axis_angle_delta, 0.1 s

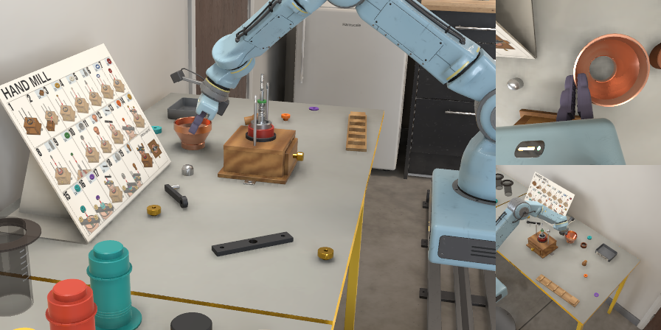R 735 -60 822, 46 12 -88, 26 -96 1, 5. Base. Camera 230 1432 1312, 23 -91 -35, -97 -25 2

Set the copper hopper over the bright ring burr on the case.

position: 0.0 0.0 0.0; rotation: 0.01 -0.81 -0.58 0.1; gripper: 0.0
base: 0.0 0.0 0.0
